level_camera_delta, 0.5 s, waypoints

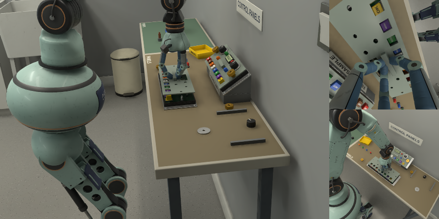R 6 484 1270, -2 100 -2, -60 0 80, 5, tips 0 -5 146, 15 12 146, -6 3 145. Base. Camera 542, -3 43 90, 100 7 0

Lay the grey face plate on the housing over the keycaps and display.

R500510500500500500510t500519488i475483483m524486480 B500500500
